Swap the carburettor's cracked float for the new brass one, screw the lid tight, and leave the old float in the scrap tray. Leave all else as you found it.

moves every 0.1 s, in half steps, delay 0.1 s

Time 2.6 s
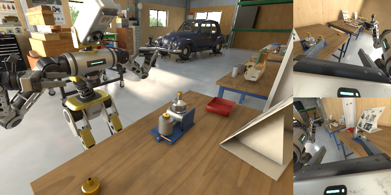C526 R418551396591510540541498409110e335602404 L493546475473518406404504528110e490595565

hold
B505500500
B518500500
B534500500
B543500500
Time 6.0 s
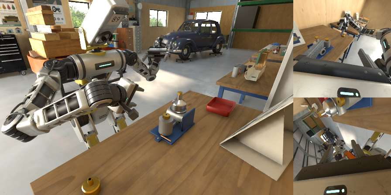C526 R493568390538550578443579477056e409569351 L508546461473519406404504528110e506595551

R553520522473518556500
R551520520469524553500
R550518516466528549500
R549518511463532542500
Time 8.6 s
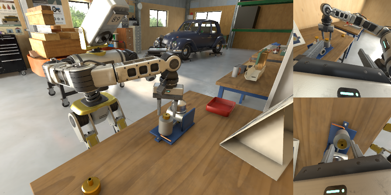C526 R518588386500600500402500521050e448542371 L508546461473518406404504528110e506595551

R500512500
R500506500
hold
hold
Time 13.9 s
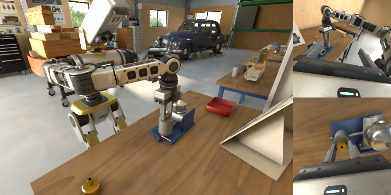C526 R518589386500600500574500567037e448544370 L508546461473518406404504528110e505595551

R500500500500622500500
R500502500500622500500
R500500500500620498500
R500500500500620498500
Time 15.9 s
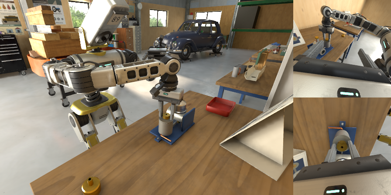C526 R518590386500600500423500563037e448542370 L508546461473518406404504528110e506595551

R500500500500540500500
hold
hold
R500500500500486500500
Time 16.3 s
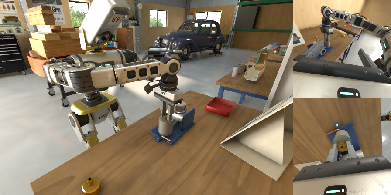C526 R518590385500600500442500581028e448542370 L508546461473518406404504528110e506595551

R500500500500456500500
R498500500500424500500
R500500500500398500500
R500500500500384500500
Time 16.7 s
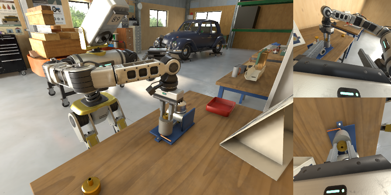C526 R518590386500600500414500552028e448542370 L508546461473518406404504528110e506595551

R500498500500380500500
R500498500500380500500
R500498500500378500500
R500498500500378500500
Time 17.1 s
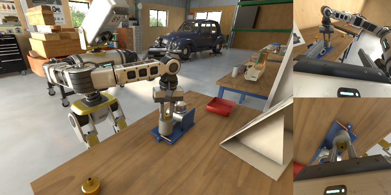C526 R518590386500600500406500466028e448543370 L508546461473518406404504528110e506595551

R500498500500380500500
R500498500500380500500
R502498500500378500500
R502498500500378500500
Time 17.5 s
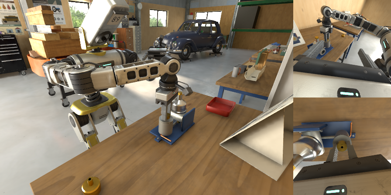C526 R518590385500600500457500410028e448543370 L508546461473518406404504528110e506595551

R502498500500378500500
R502498500500378500500
R502496500500380498500
R502496502500380498500
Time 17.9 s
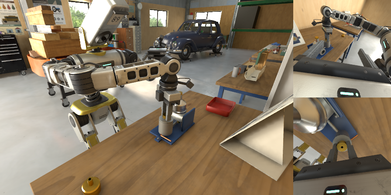C526 R518590385500600500554500416028e448543370 L508546461473518406404504528110e506595551

R502496502500378500500
R502496502500378500500
R502496502500378500500
R500496502500378500500
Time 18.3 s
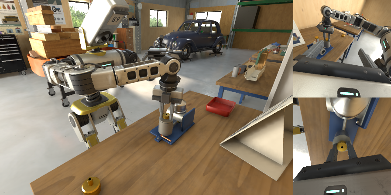C526 R518590385500600500599500489028e448544370 L508546461473518406404504528110e506595551

R500496502500380500500
R500496502500380500500
R500496502500378500500
R500496502500384500500
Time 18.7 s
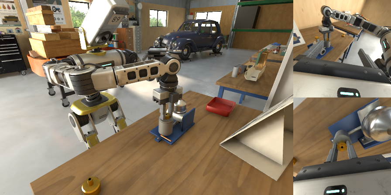C526 R518590385500600500570500571028e448544370 L508546461473518406404504528110e506595551

R500494502500400500500
R500494502500424500500
R500494502500460500500
hold
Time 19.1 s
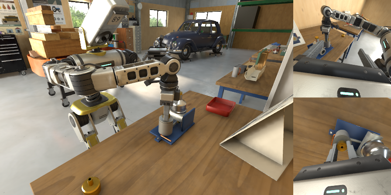C526 R518590385500600500513500599028e448544370 L508546461473518406404504528110e506595551

hold
R500500500
hold
hold
hold
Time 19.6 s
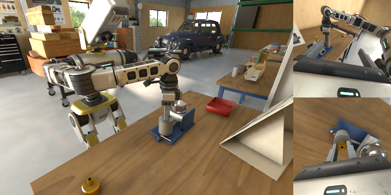C526 R518590385500600500511500599028e448544370 L508546461473518406404504528110e506595551

R500500502500500500510
R500500500500500500509
R500500500
R498498500500522500500
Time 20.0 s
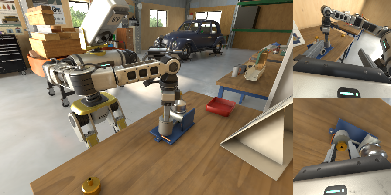C526 R518590385500600500511500599037e448544370 L508546461473518406404504528110e505595551

R498496500500554500500
R500498500500586500500
R500500500500606500500
R500500500500616500500
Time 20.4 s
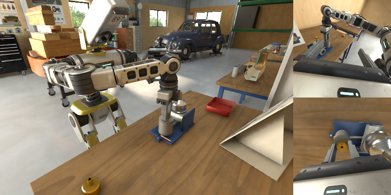C526 R518589386500600500563500578037e448544370 L508546461473518406404504528110e505595551

R500500500502620500500
R500500500502622500500
R500502500500622500500
R500500500500622500500
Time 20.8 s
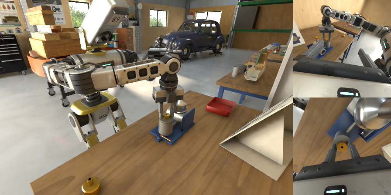C526 R518589385500600500600500499037e448543370 L508546461473518406404504528110e506595551

R500500500500620500500
R500500500500620500500
R500502500500622500500
R500500500500622500500
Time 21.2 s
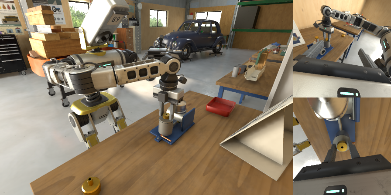C526 R518589386500600500570500429037e448543370 L508546461473518406404504528110e506595551

R500500500500620500500
R500500500500620500500
R500500500500620500500
R500500500500622500500
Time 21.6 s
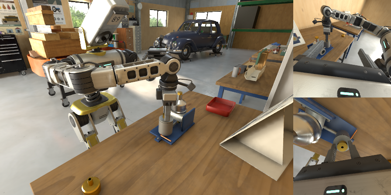C526 R518589386500600500478500403037e448543370 L508546461473518406404504528110e506595551

R500502500500622500500
R500502500500620500500
R500500500500620500500
R500500500500622500500
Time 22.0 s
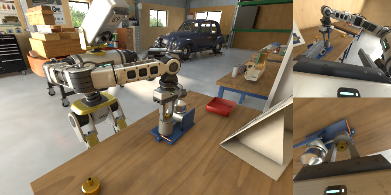C526 R518590386500600500410500457037e448542370 L508546461473518406404504528110e506595551

R500500500500622500500
R500500500500620500500
R500500500500620500500
R500500500500612500500
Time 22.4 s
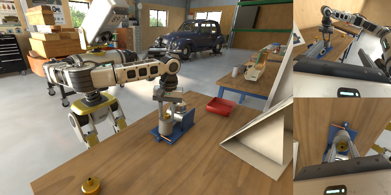C526 R518590386500600500410500543037e448542370 L508546461473518406404504528110e506595551

R500500500500596500463
R500500500500564500500
R500500500500528500500
hold
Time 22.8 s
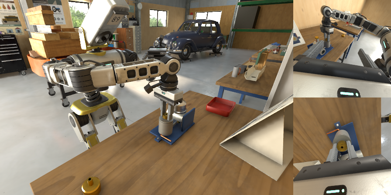C526 R518590385500600500441500580029e448541370 L508546461473518406404504528110e506595551

hold
R500500500500478500500
R500500500500446500500
R500500500500414500500
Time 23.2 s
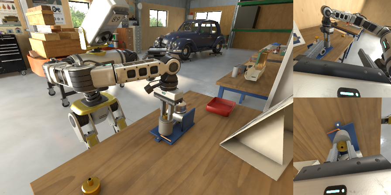C526 R518590385500600500427500569029e448542370 L508546461473518406404504528110e506595551

R500500500500392500500
R500500500500382500500
R500498500500380500500
R500498500500380500500
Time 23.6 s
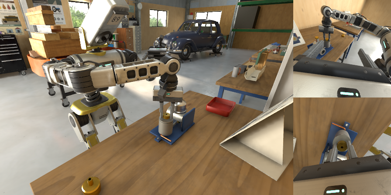C526 R518590386500600500400500503029e448542370 L508546461473518406404504528110e506595551

R500498500500380500500
R500498500500378500500
R500498500500378500500
R500498500500380500500
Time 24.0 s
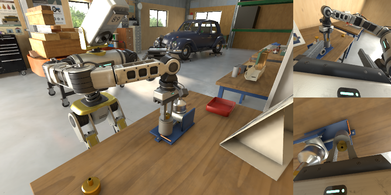C526 R518590385500600500435500424029e448543370 L508546461473518406404504528110e506595551

R500498500500380500500
R502498500500378500500
R502498500500378500500
R502498500500378500500
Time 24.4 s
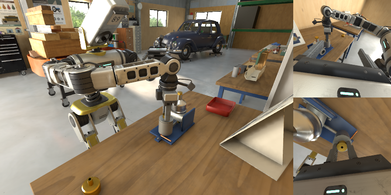C526 R518590385500600500519500402029e448543370 L508546461473518406404504528110e506595551

R502496500500380500500
R502496502500380500500
R502496502500378498500
R500496502500378500500
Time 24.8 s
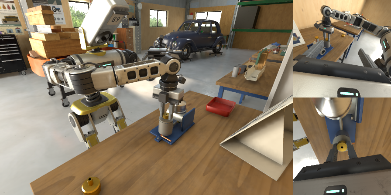C526 R518590385500600500593500463029e448543370 L508546461473519406404504528110e506595551

R500496502500378500500
R500496502500378500500
R500496502500378500500
R500496502500380500500
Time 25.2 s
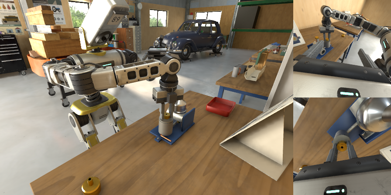C526 R518590385500600500587500550029e448544370 L508546461473518406404504528110e506595551

R500496502500380500500
R500496502500388500500
R500494502500404500500
R500494502500436500500
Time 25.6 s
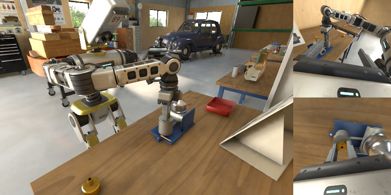C526 R518590385500600500531500595029e448544370 L508546461473518406404504528110e506595551

R500494502500472500500
hold
hold
R500500500
hold
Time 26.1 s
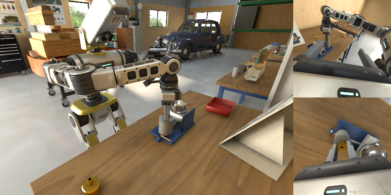C526 R518590385500600500511500599029e448544370 L508546461473518406404504528110e506595551

hold
hold
R500500502500500500510
R500500500500500500508
hold
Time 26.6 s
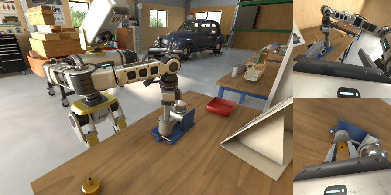C526 R518589386500600500511500599037e448544370 L508546461473518406404504528110e505595551

hold
R500500500500504500500
R498498500500530500500
R498496500500564500500
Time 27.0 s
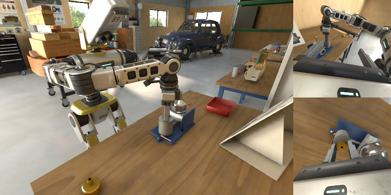C526 R518589385500600500520500598037e448544370 L508546461473518406404504528110e505595551

R500498500500592500500
R500500500500610500500
R500500500500618500500
R500500500500622500500
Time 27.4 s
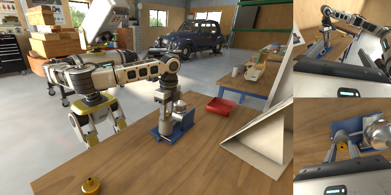C526 R518589385500600500582500557037e448543370 L508546461473518406404504528110e506595551

R500500500500622500500
R500500500500620500500
R500500500500620498500
R500502500500622498500
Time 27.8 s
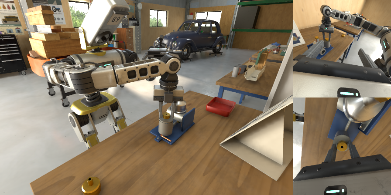C526 R518589386500600500596500471037e448543370 L508546461473518406404504528110e506595551

R500502500500622500500
R500500500500620500500
R500500500500620500500
R500500500500622500500
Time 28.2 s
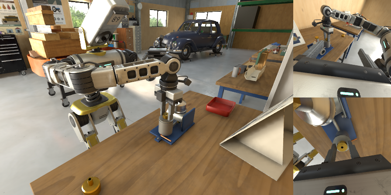C526 R518589385500600500547500412037e448543370 L508546461473518406404504528110e506595551

R500500500500622500500
R500500500500620500500
R500500500500620500500
R500500500500622500500
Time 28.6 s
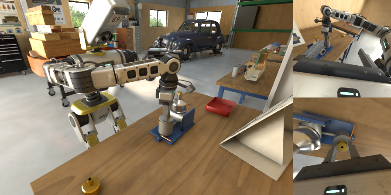C526 R518589385500600500450500413037e448542370 L508546461473518406404504528110e506595551

R500500500500622500500
R500502500500620500500
R500502500500620500500
R500500500500620500500
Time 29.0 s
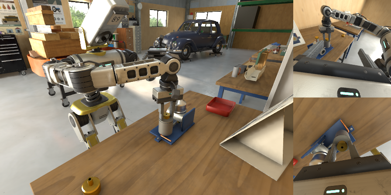C526 R518590385500600500404500474037e448542370 L508546461473518406404504528110e506595551

R500500500500622500500
R500500500500620500500
R500500500500606500500
R500500500500588500463
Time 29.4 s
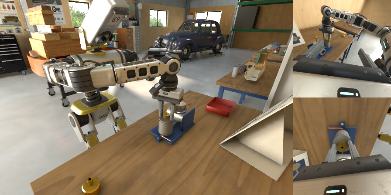C526 R518590385500600500424500564037e448541370 L508546461473518406404504528110e506595551

R500500500500554500500
hold
hold
R500500500500496500500
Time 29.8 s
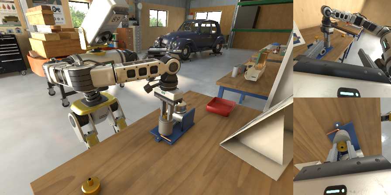C526 R518590385500600500441500581029e448541370 L508546461473518406404504528110e506595551

R500500500500470500500
R500500500500436500500
R500500500500406500500
R500498500500388500500
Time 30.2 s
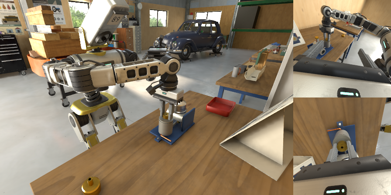C526 R518590385500600500419500558029e448541370 L508546461473518406404504528110e506595551

R500498500500382500500
R500498500500380500500
R500498500500380500500
R500498500500378500500
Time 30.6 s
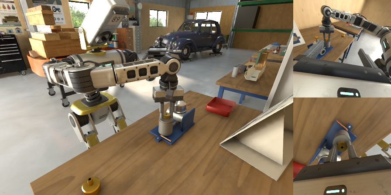C526 R518590385500600500407500464029e448542370 L508546461473518406404504528110e506595551

R500498500500378500500
R500498500500380500500
R500498500500380500500
R500498500500378500500
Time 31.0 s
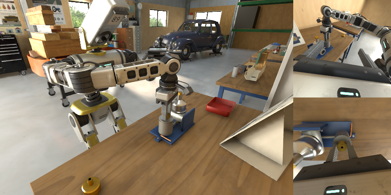C526 R518589385500600500470500405029e448543370 L508546461473518406404504528110e506595551

R500498500500378500500
R500496500500378500500
R500496500500380500500
R500496500500380500500
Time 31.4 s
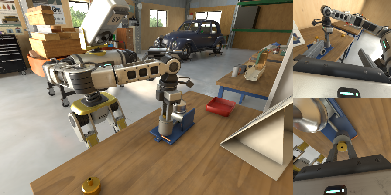C526 R518589385500600500546500411029e448543370 L508546461473518406404504528110e506595551

R500496500500378500500
R500496502500378500500
R500496502500378500500
R500496502500378500500
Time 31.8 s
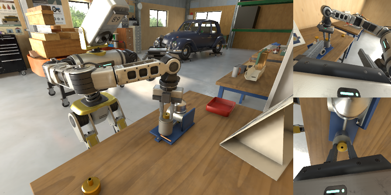C526 R518589385500600500600500492029e448543370 L508546461473519406404504528110e506595551

R500496502500380500500
R500496502500380500500
R500496502500378500500
R500494502500380500500
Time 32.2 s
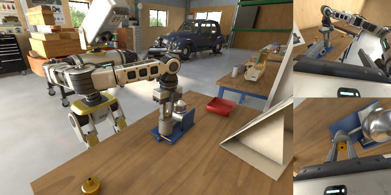C526 R518589385500600500569500573029e448543370 L508546461473519406404504528110e506595551

R500494502500394500500
R500494502500412500500
R500494502500446500500
hold
